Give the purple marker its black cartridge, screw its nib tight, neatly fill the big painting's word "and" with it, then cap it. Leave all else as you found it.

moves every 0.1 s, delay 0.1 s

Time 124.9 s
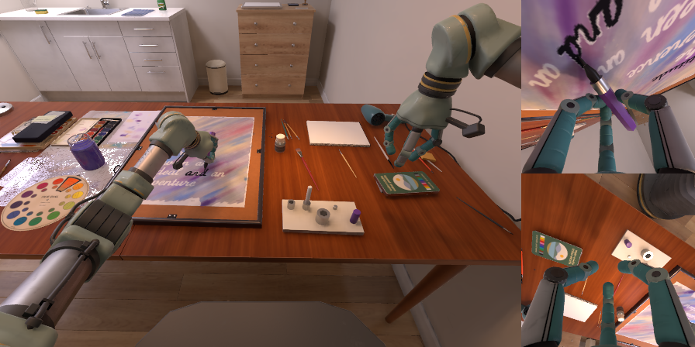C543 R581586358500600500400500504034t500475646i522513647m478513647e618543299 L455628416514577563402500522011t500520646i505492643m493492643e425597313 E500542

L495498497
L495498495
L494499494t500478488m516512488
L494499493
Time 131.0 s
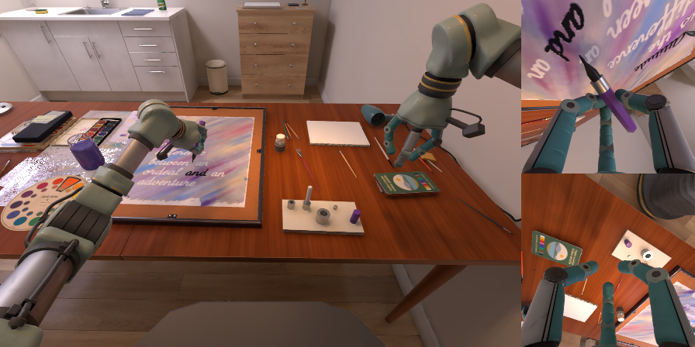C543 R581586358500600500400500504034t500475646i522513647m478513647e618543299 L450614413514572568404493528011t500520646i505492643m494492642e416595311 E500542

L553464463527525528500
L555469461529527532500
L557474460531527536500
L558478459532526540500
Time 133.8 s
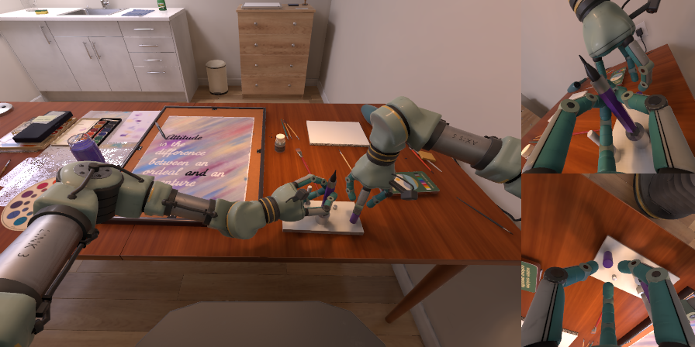C543 R565620352500600500400500504034t500475646i522513647m478513647e616564303 L542611354591504542542501409011t500520646i505492643m494492642e426578320 E500542

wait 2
L499499499
L499501498500501500500
L499503498
L499505498
L499505498
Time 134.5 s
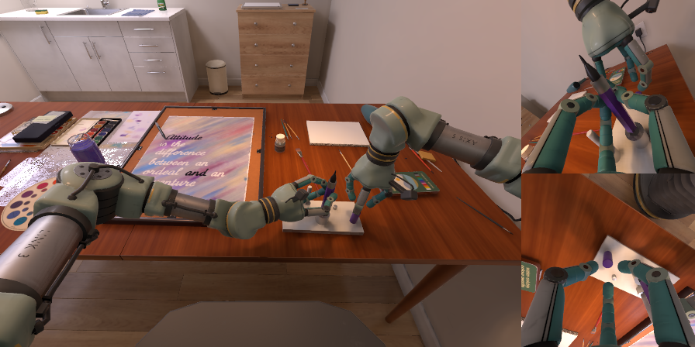C543 R565620352500600500400500504034t500475646i522513647m478513647e616565303 L542612354591504541541501409011t500520646i505492643m494492642e426579320 E500542

L499506498
L499506498
L499506499
L500506499
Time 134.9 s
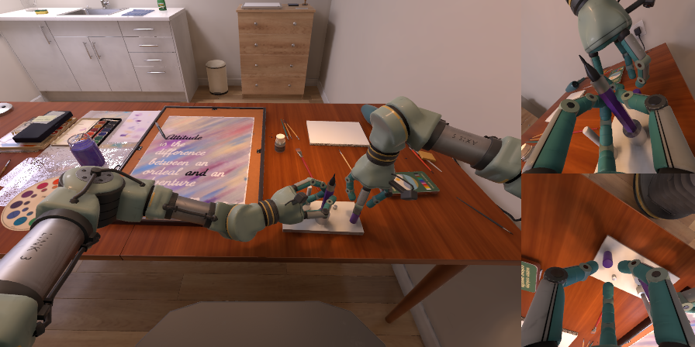C543 R565620352500600500400500504034t500475646i522513647m478513647e616564303 L542614353591504541541501409011t500520646i505492643m494492642e426581319 E500542

L500506499
L500506499e503505499
L499506499e503505499
L499506498e503505499
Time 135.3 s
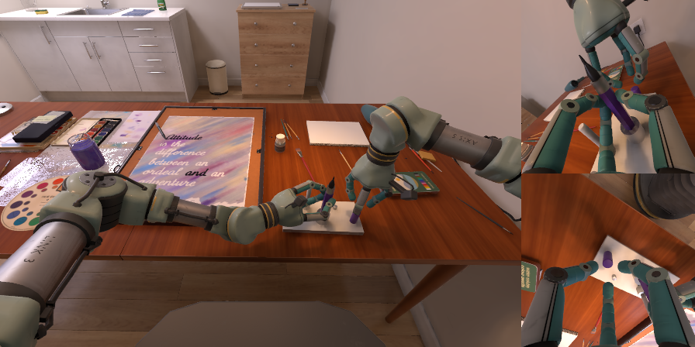C543 R565620352500600500400500504034t500475646i522513647m478513647e616564303 L542617354591504541541501409011t500520646i505492643m494492642e426583319 E500542

L499507498e501507498
L499506498e501507498
L499506499e501507498
L499505499e503506499
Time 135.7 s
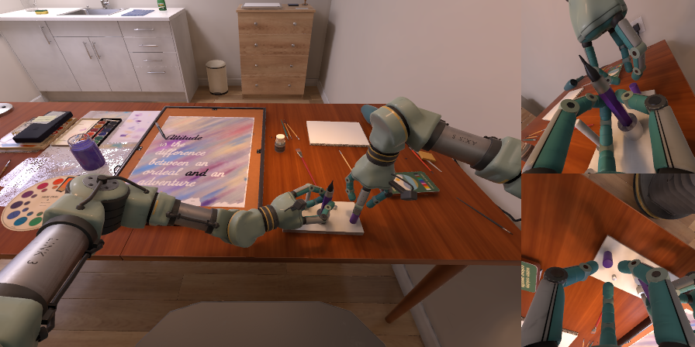C543 R565621352500600500400500504034t500475646i522513647m478513647e616565303 L542619353591504541541501409011t500520646i505492643m494492642e427585318 E500542

L499505499
L499504498
hold
hold
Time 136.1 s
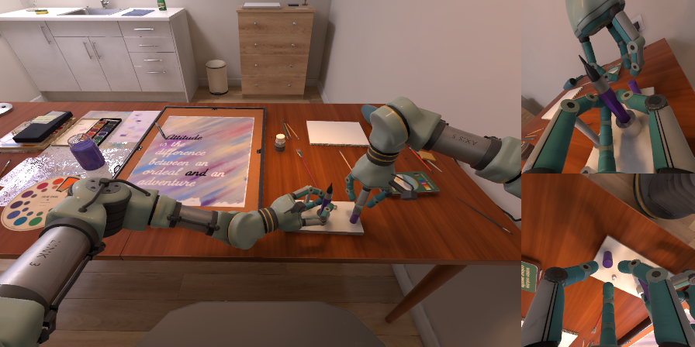C543 R565620352500600500400500504034t500475646i522513647m478513647e616565303 L542621354591504541541501409011t500520646i505492643m494492642e427586318 E500542

L500499499
hold
hold
R499509499500501499500 L499499499
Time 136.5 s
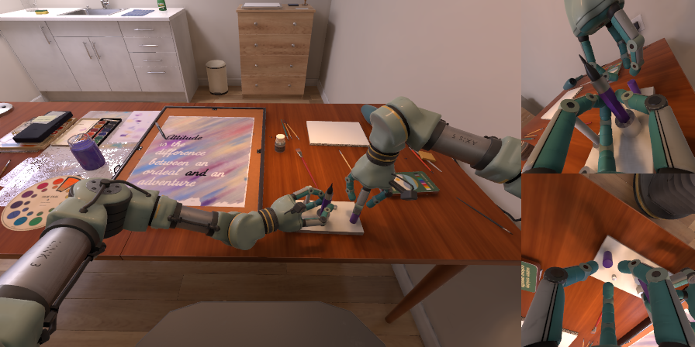C543 R565620352500600500400500504034t500475646i522513647m478513647e616565303 L542621354591504541541501409011t500520646i505492643m494492642e427587318 E500542

R499520498
R499529498
R499531498500501500500
R499522499
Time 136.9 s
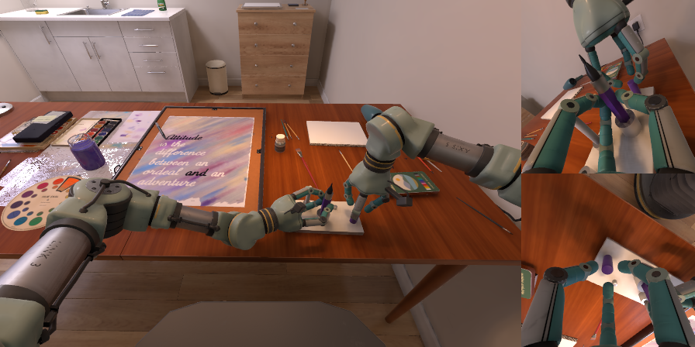C543 R565627352501600500400501504034t500475646i522513647m478513647e616567303 L542621354591504541541501409011t500520646i505492643m494492642e427587318 E500542

R499512499
hold
Rt500504500i496497500m504498500
Rt500505500i495497500m504497500
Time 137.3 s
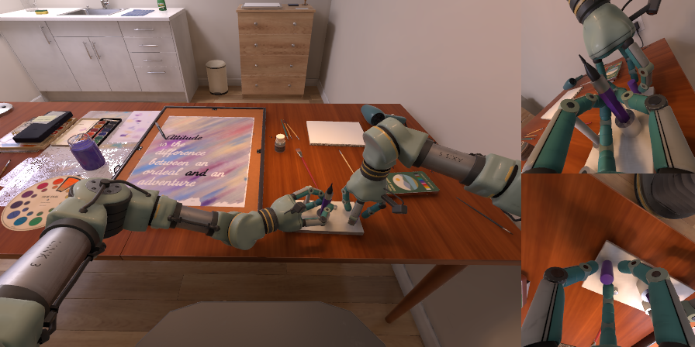C543 R565631352500600500400500505034t500475646i521513647m478513647e615571302 L542621354591504541541501409011t500520646i505492643m494492642e427586318 E500542

Rt500505500i495497500m504497500
Rt500505500i495497500m505497500
Rt500505500i495497500m505498500
Rt500505500i495497500m505497500
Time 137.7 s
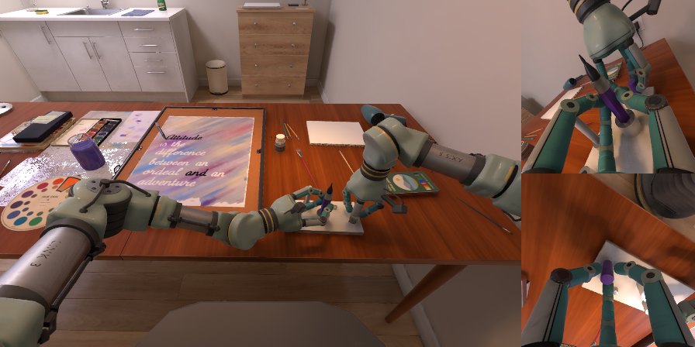C543 R565631352500600500400500505021t500482646i515509647m484509647e615571302 L542621354591504541541501409011t500520646i505492643m494492642e427586318 E500542

Rt500502500i495497500m505497500
Rt500503498i495497497m505497497
Rt500509495i488493492m512493493
Rt500515492i482490487m518490488
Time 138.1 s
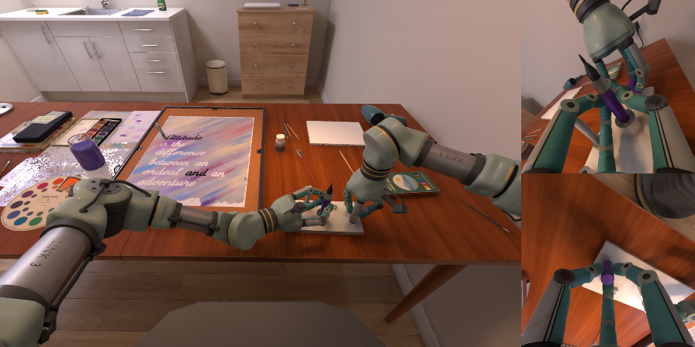C543 R565631352500600500400500505016t500483647i513507647m486508647e615571302 L542621354591504541541501409011t500520646i505492643m494492642e427587318 E500542

Rt500515492i481490488m518489488
Lt501478489i485516487m515513488
Ri483490490m517489489
hold
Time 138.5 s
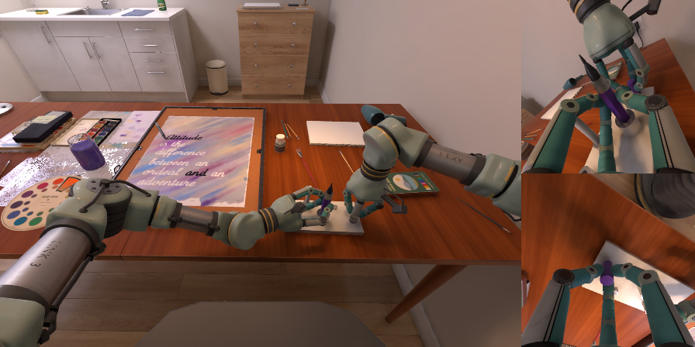C543 R565631352500600500400500505014t500484646i512507646m487508646e615571302 L542621354591504541541501409011t500520646i505492643m494492642e427586318 E500542

hold
R499492499
R499485499
R499474499
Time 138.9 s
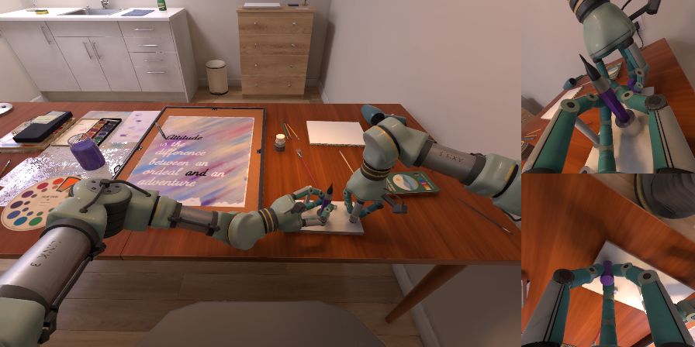C543 R565631352500600500400500505014t500484646i512507646m487508646e615571302 L542621354591504541541501409010t500520646i505492643m494492642e427586318 E500542

R499464499
R499451499
R499439499m516488489
R499432499
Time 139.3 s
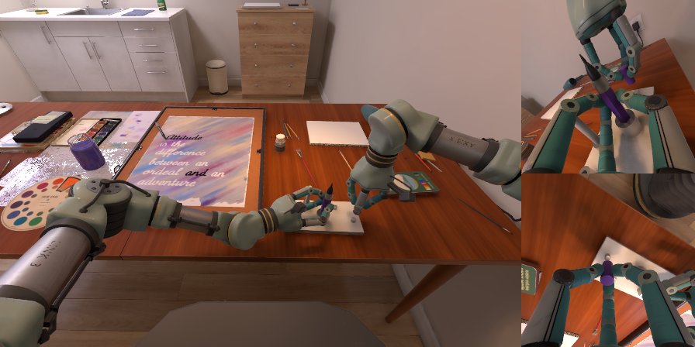C543 R565619352500600500400500505014t500484646i512507646m487508646e616565303 L542621354591504541541501409010t500520646i505492643m494492642e427586318 E500542

R498429499
R490432499
R480438500
R462457501
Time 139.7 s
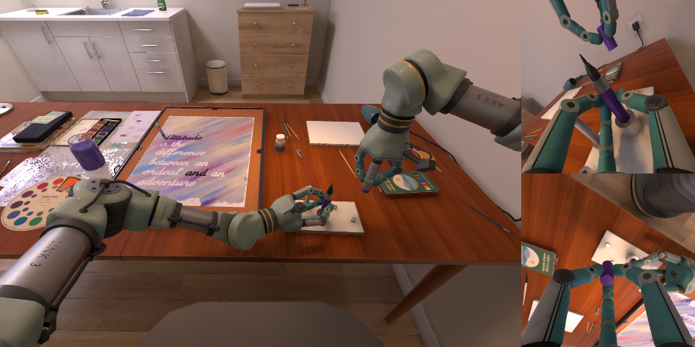C543 R564598352500600500400500505014t500484646i512507646m487508646e615553304 L542621354591504541541501409010t500520646i505492643m494492642e427587318 E500542

R448476502
R444492502
R450498502
R466502501
